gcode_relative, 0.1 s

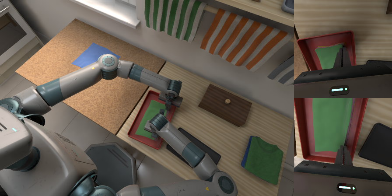R 437 -200 794, 0 0 -100, 25 -97 0, 4. L 628 -150 795, 0 0 -100, 24 -97 0, 2. Base. Camera 236 -300 1779, 33 27 -90, 63 -78 -1

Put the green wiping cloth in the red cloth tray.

T1 G91 G1 X0.0 Y0.0 Z0.0 A0.0 B0.0 C0.0 S24.3
T2 G91 G1 X0.0 Y0.0 Z0.0 A0.0 B0.0 C0.0 S24.5
